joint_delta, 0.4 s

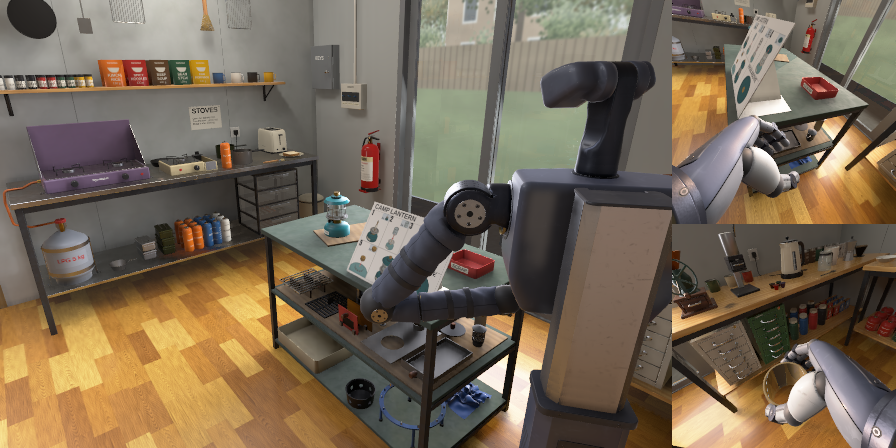R joints 9 49 -54 139 -21 -115 154, 390 -280 897, 69 2 -72, 3 -100 0, 64, tips 15 7 124, 21 85 125, 4 88 125, -13 86 121, -28 83 110. L joints -2 39 -75 136 -47 -90 139, 303 93 842, 51 -46 -72, -67 -74 0, 40, tips 15 -19 124, 21 -74 125, 4 -75 125, -13 -75 121, -27 -77 109. Torso joints 719. Base. Camera -842 285 1503, 91 24 -35, 25 -97 -1

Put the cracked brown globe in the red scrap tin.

R500500500500500499500485t501512500i500494500m500496500r500498500 L500500500500500500500501t500499500i500500500m500500500r500500500l500500500 B526503629
